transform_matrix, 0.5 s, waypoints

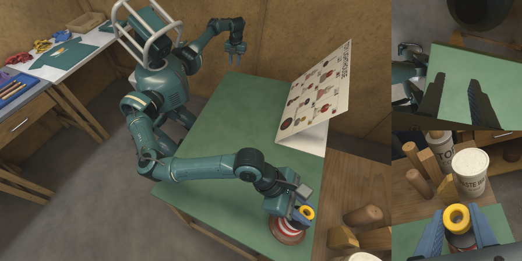R 721 -358 990, 76 -1 -65, -1 -100 0, 33. L 279 351 882, -1 1 -100, 100 0 -1, 32. Base. Camera 582 -551 1506, -37 49 -79, 88 46 -13
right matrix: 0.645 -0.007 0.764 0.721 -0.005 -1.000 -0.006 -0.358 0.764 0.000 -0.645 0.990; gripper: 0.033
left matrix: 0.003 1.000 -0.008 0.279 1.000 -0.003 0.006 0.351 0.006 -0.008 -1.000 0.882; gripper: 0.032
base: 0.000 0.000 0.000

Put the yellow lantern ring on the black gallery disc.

right matrix: 0.645 -0.007 0.764 0.721 -0.005 -1.000 -0.006 -0.358 0.764 0.000 -0.645 0.966; gripper: 0.027
